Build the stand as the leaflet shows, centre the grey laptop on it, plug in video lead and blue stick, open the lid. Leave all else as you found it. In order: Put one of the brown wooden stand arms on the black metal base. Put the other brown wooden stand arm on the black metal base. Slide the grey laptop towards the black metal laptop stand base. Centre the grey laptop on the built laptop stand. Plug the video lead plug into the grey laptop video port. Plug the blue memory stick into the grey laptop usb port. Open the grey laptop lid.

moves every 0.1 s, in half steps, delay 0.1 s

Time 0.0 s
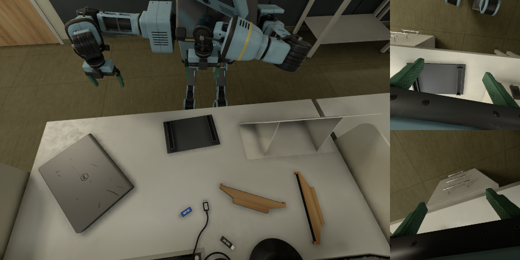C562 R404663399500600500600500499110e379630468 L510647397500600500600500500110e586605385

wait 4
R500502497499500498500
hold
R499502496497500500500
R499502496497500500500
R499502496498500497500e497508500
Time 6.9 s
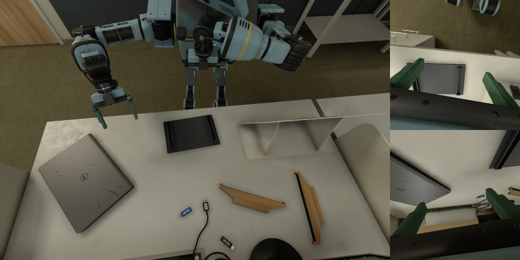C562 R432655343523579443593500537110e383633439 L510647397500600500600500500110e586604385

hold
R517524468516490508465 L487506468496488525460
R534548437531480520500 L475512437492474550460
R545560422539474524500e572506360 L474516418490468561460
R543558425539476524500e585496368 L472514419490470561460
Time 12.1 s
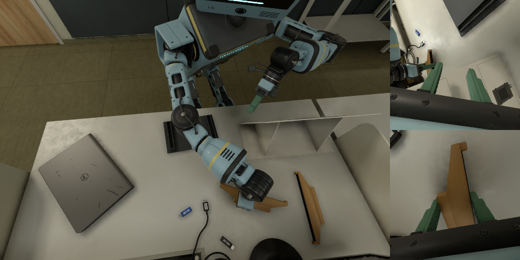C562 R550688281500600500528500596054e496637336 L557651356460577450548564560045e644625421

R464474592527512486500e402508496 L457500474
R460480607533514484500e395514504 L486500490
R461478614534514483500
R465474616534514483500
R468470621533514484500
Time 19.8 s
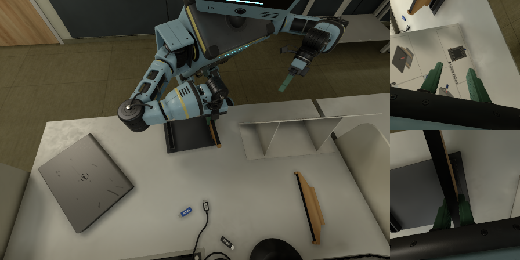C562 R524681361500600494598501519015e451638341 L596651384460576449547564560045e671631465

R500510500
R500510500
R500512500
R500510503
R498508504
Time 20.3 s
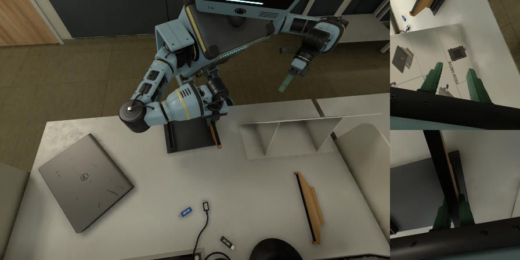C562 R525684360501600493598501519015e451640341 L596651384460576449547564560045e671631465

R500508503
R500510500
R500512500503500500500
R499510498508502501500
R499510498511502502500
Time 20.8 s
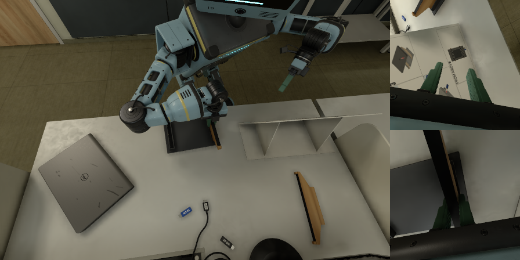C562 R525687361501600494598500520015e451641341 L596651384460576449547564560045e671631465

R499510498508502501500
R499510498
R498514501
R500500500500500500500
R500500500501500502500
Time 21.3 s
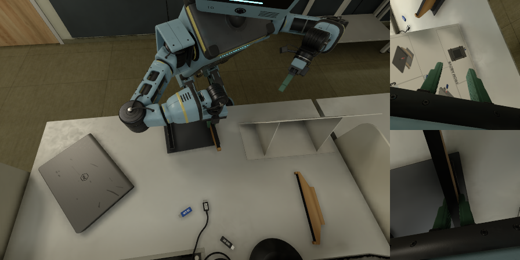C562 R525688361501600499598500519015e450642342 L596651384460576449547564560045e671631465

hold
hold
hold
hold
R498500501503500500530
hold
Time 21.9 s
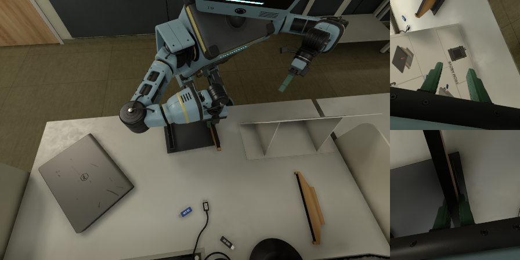C562 R525688361500600499598500520015e450642342 L596651384460576449547564560045e671631465

hold
hold
hold
hold
R499494498
R500462497
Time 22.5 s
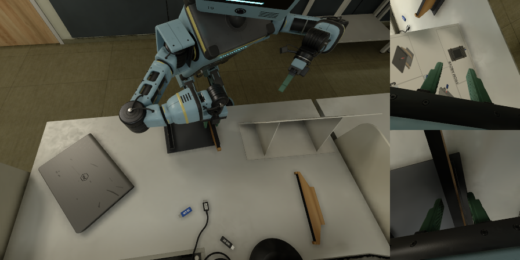C562 R524688361500600500598500520045e450642342 L596651384460576449547564560045e671631465

R500426493500504500520
R497416475504516492500
R490426455511532485500
R485442437517546478500
R484458426519554474500
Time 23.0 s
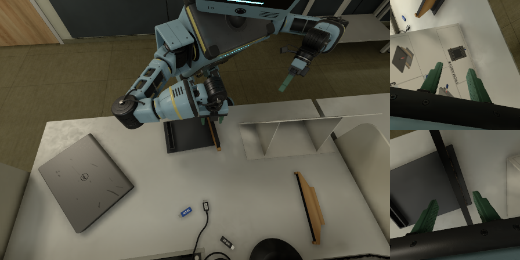C562 R523670354508600505600492503065e446635343 L596651384460576449547564560045e671631465

R481472411519558472500
R477482396518558473500
R474490388518558473500
R473494386518558473500
R472496385516558471500
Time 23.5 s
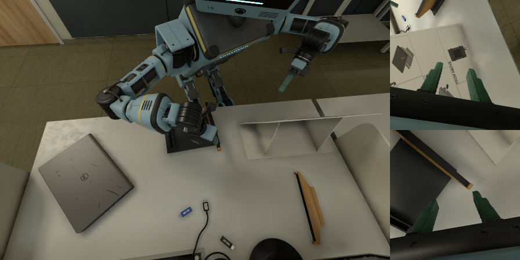C562 R517664327537592510582473449065e431634353 L596651384460576449547564560045e671631465

R474498388516558471500
R474500388519558472500e488500511
R476498387519558472500e498498501
R475500385518558473500
R472504385518560473500
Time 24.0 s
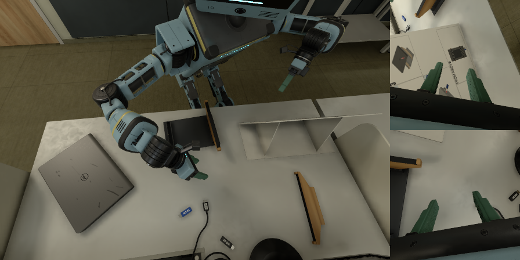C562 R510663297562578499535470411065e427635356 L596651384460576449547564560045e671631465

R473516389518560473500
R477528399516558471500
R481544411518558470500
R480558421519560472500
R483574428518560473500
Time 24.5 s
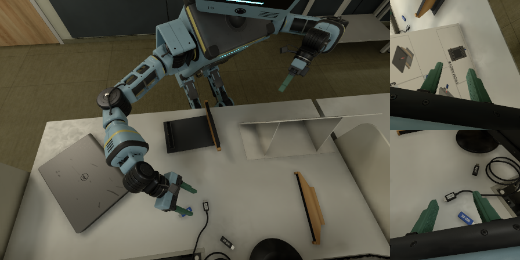C562 R503670270573562473477486404065e429639354 L596651384460576449547564560045e671631465

R485578437516554474500
R489554461510534483500
hold
R506504501
hold
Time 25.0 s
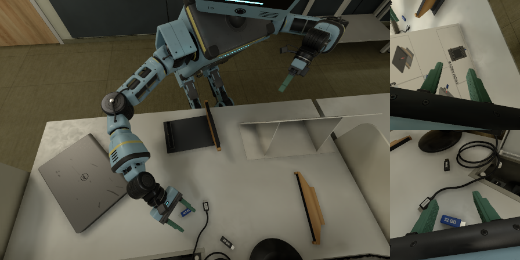C562 R500683258571555456447501415065e431644354 L596651384460577449547564560045e671631465

hold
hold
R503500500
R504500499
R503500500
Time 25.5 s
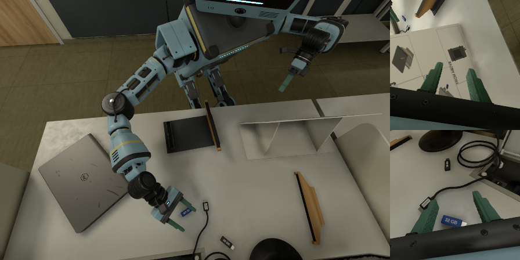C562 R501683259571555456447500415065e431644354 L596651384460576449547564560045e671631465

hold
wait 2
B500501504
B501504514
B502508529
B502512545
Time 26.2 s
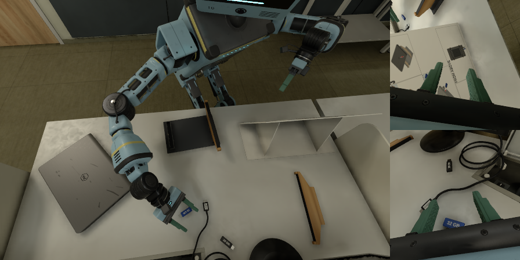C562 R505683259572555457448500414065e433644352 L598651385461577449546564561045e672631467

B503515558
B503517565
B503518570
B503519571
B504518569
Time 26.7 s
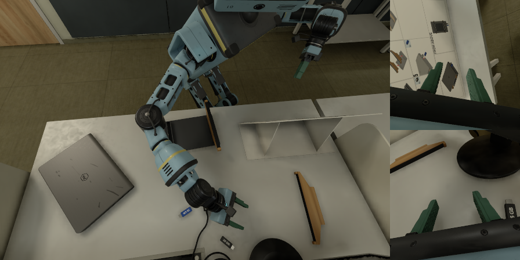C562 R551683261578555471465500406065e468644339 L619651403471577442534564569045e676631502

B503516562
B503514553
B502510539
B501506524
B500502510
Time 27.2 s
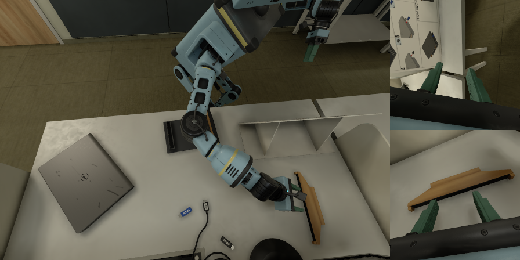C562 R607683277583555490488500401065e505644333 L640651431485576437517565574045e674631537

hold
hold
hold
hold
R529504496
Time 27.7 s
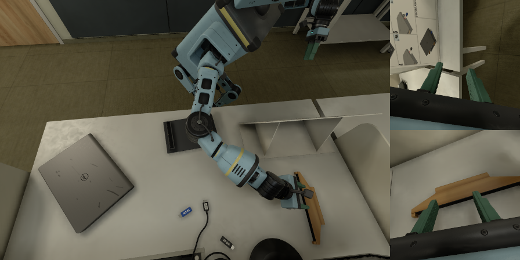C562 R613683280583555492490500400065e508644333 L642651434487576437515564575045e673631540

R559510493
R574512494
R571512493
R563510492499502498500
R556512492
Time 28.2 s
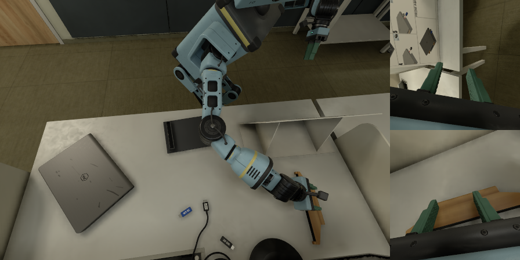C562 R625685279583555493491501400065e522648332 L642651434487577437515564575045e673631540

R541520495
R528526498
R515526497
R507522500
R491514501
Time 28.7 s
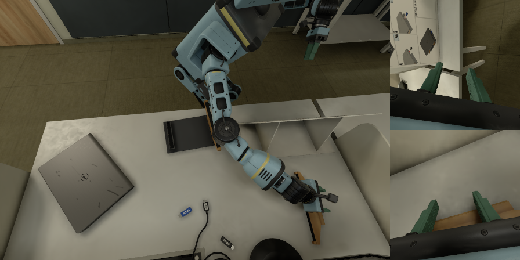C562 R637691277583554492490500400065e534652333 L642651434487577437515564575045e673631540

R477504502500502500500
R467500502
R463502504500502500500
R460502506501502502500
R455502510501504504500e448478495
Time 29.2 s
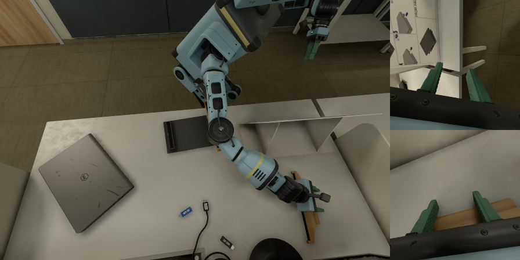C562 R631692278584554491489500401065e527652333 L642651434487576437515564575045e673631540

R450502513501504504500
R449502514501504504500
R447502515503502505500
R447502515503502505500
R448502513502504506500
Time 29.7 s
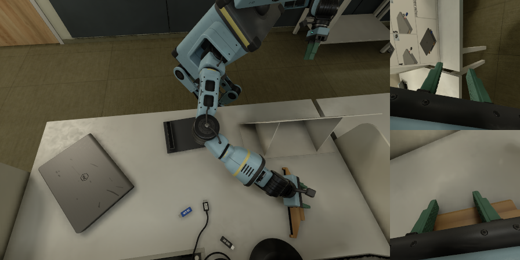C562 R618692281581557488486500401065e512647333 L642651434487576437515564575045e673631540

R448502513
R446502511501498504500
R446500511500494507500
R447500508500490507500
R447500508502486506500
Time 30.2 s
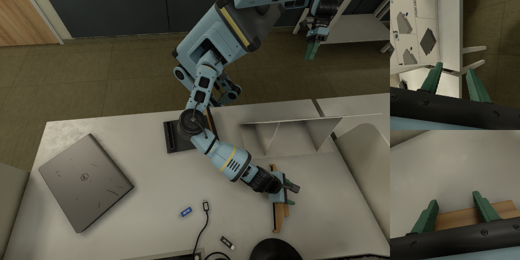C562 R605692284579560488485500401065e500642335 L642651434487576437515564575045e673631540

R446500507502484506500
R445500505500486507500
R446500507500486507500
R447500505500486507500
R445502505500486507500
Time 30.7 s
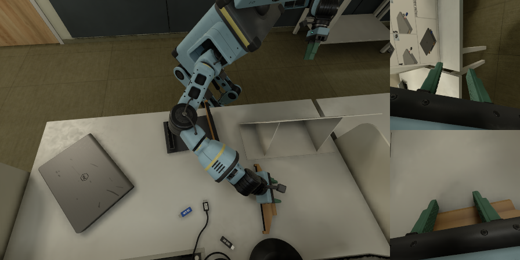C562 R589692286575566499499499400065e492638337 L642651434487576437515564575045e673631540

R445502505500486507500
R445502505500486507500
R450498506501486509510
R466480504500490517500
R485464503494490526500
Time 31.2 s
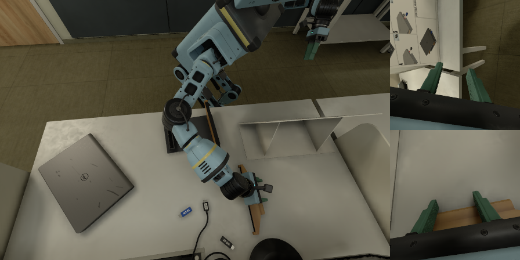C562 R575692287570571508512500401071e487634339 L642651434487576437515564575045e673631540

R493462505487474526500
R491474509481456521500
R486482512478446518500
R483484514478442518500
R485486513478442518500
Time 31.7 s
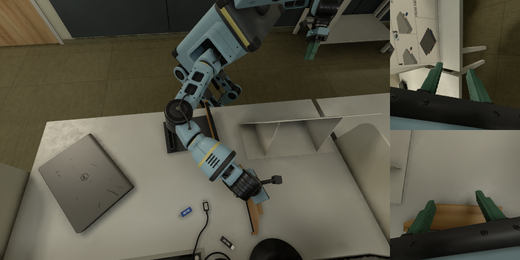C562 R571685289551585515541491409075e490634338 L642651434487577437515564575045e673631540

R485490513478442518500
R485492510478444518500
R485494510478444518500
R485492510478442518500e513494494
R484490509478442518500
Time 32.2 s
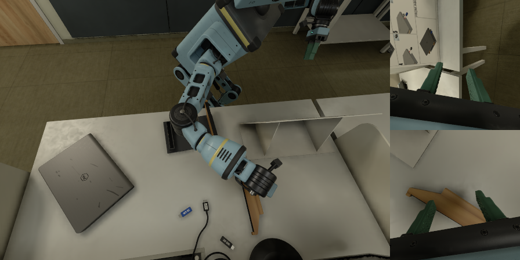C562 R567682292527595517583486445075e495636336 L642651434487576437515564575045e673631540

R483490507480444517500
R485492506480444517500
R486490505478444518500
R487490506480446517500
R491496504488468511500
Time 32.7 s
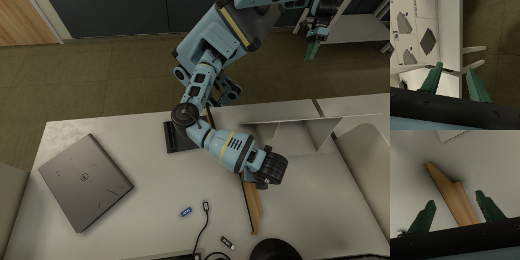C562 R563679294507599507600493493075e497635335 L642651434487576437515564575045e673631540

R496500501495488503500
R500502500
hold
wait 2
R499500498
hold
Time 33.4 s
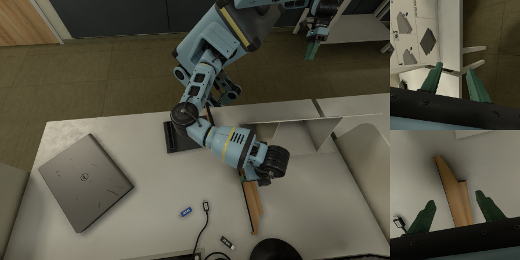C562 R561679295500600500599500513075e496635335 L642651434487576437515564575045e673631540

R497500500
hold
hold
hold
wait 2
Re502488499
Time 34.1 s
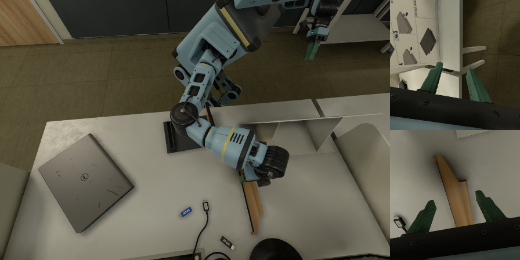C562 R561679295500600500599500513075e496635335 L642651434487576437515564575045e673631540

Re500484497
Re499486498
hold
Re500484500 Le500498500
hold
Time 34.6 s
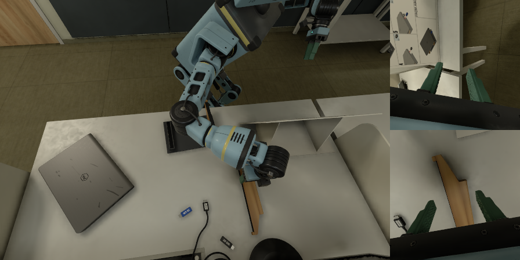C562 R561679295500600500599500513075e496633336 L642651434487577437515564575045e673631540

Re500488500 Le502500499
hold
Re500490500 Le502500499
R501502502
Re500488500 Le501500502
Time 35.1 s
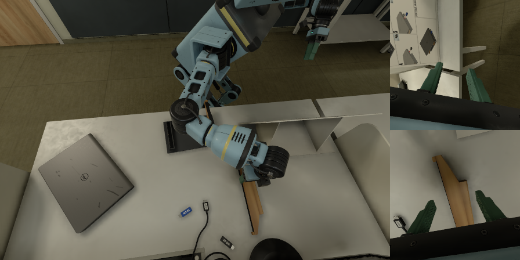C562 R561678294500600500599500513075e496630336 L642651434487577437515564575045e673631540

hold
R500500500
Re503488500
Re503486500
Re500486500 Le501500502
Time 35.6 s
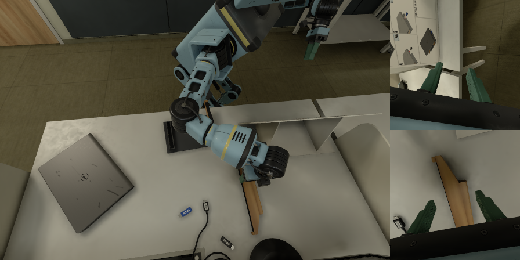C562 R561679295500600500599500513075e495628336 L642651434487576437515564575045e673631540

hold
hold
hold
R502526496
R504550495
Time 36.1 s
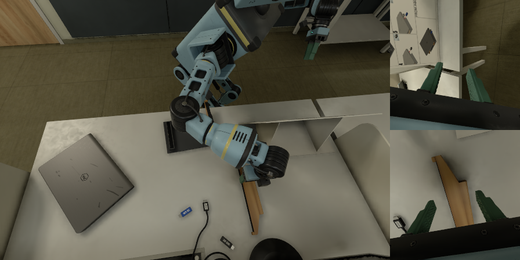C562 R561679294500600500599500513075e495627336 L642651434487576437515564575045e673631540

R502558496501502502500
R503552498
R502546499
R500538500499500498460
R500522500499500498460
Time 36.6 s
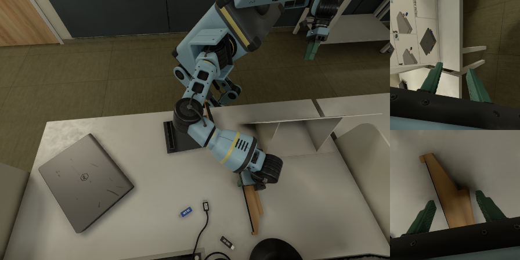C562 R562693294499600500599501512072e497628335 L642651434487576437515564575045e673631540

R500508500500500500465
hold
R500496500 L499500496500504500500
R500464500 L496500471500526500500
R502426503499496498500 L492500447500550500500
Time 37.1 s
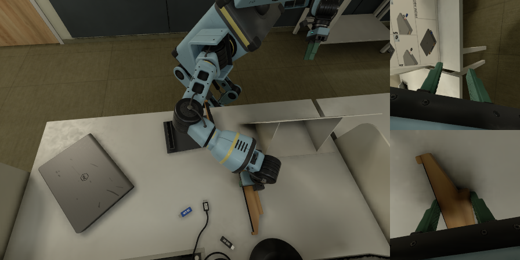C562 R562694294499600500599501512054e497629335 L642651433485576437518564574045e673631540

R509400509498478494500 L491500435500562500500
R514390517496456491500 L492500437501564502500
R517384524492444486500 L492500437498564501500
R520380528493438483500 L493500441498560501500
R520378528493436483500 L495500465500538500500
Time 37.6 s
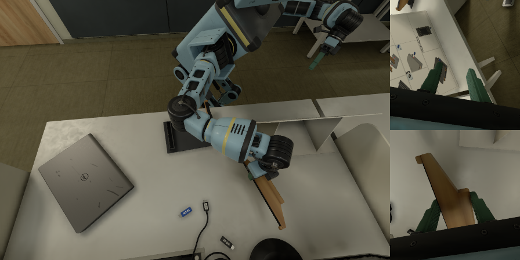C562 R564669297507600498592495539054e494627336 L640651418456576453551564557045e675635517

R521380529492436486500e514488495 L499498488e497502478
R520378532491436484500 Le501496502
R522380534493436483500
R524384534493436483500
R526396540491438484500 L500500500
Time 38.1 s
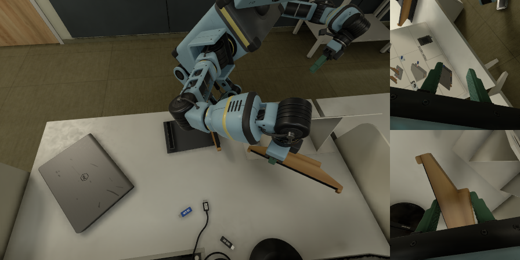C562 R570633306525597501547487587054e497623336 L640651414449577461560564547045e674636508

R532414556487438482500
R540436570486440480500
R547460584483440480500
R556478595479442478500
R561490606478442476500
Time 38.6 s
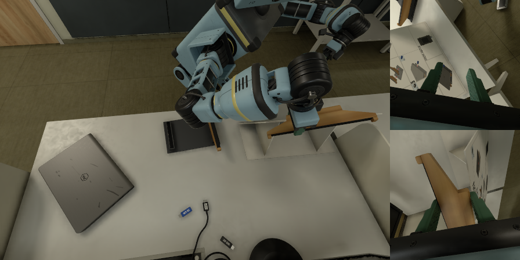C562 R579616322537593507496495600054e503617335 L640651414449577460560564547045e674636508

R562496611481442477500 L500500500
R560498612481442477500e515496497
R561498614479440478500e522488497
R561496614479440478500e531486495
R562498615481440477500e541484495
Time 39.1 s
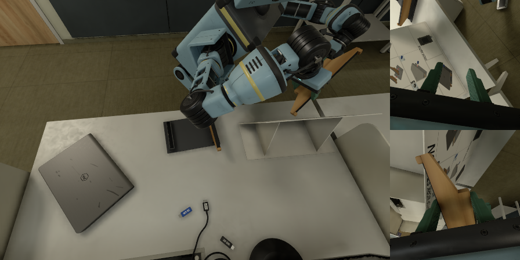C562 R596614354551585514441523578054e507616334 L640651414449577460560564548045e674635508

R562500615480442475500e553488495
R559502615480442475500e561488496
R556512610481440477500e560496494
R552526601481442477500e559500497
R547548587478444472500e548518495
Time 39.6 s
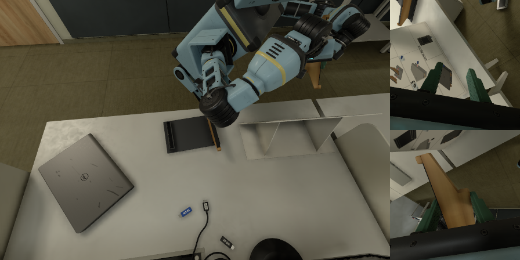C562 R610615382557578527419547536054e522612333 L640651414449577460560564548045e674636508

R540566577475448469500e534530493
R536586568476448466500e527542493
R530598560477448467500e524550493
R528606556477448467500e523556494
R524600551478452469500
